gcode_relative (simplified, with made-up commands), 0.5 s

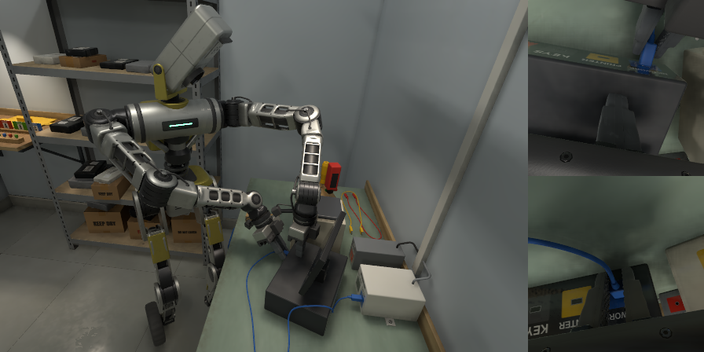R 456 212 28, 54 34 -77, -54 84 0, 15. L 523 219 87, 1 0 -100, -50 87 -1, 0. Base. Camera 1020 -239 697, -75 47 -47, 51 86 5

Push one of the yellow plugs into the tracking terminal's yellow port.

T1 G91 G1 X4.2 Y1.2 Z0.1 A0.0 B0.0 C0.0 S29.7
T2 G91 G1 X7.5 Y-0.6 Z61.5 A0.0 B0.0 C0.0 S0.3
M100 (base) -0.3 -0.2 0.0
